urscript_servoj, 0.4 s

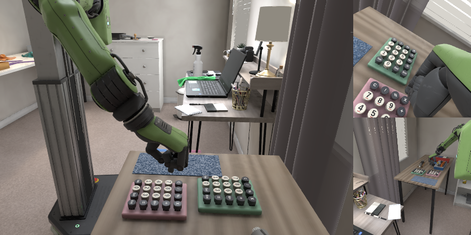R joints -53 94 59 30 104, 358 -659 116, 1 10 -100, 99 -14 -1, 0, tips 21 44 80, 18 47 124, 6 43 75, -10 40 67. Torso joints 713. Base. Camera 336 -1141 434, 7 93 -37, 100 -7 1
servoj([-0.9265, 1.6355, 1.0355, 0.5304, 1.8068])
rq_move(255)
set_thumb([0.021, 0.044, 0.080])
set_index([0.018, 0.047, 0.124])
set_middle([0.006, 0.043, 0.075])
set_ring([-0.010, 0.040, 0.067])
set_torso([0.713])
set_base([0.000, 0.000, 0.0000])

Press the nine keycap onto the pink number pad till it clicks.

servoj([-0.9261, 1.6284, 1.0534, 0.5014, 1.7996])
set_thumb([0.022, 0.045, 0.081])
set_index([0.017, 0.048, 0.125])
set_torso([0.761])
set_base([0.000, 0.000, 0.0003])
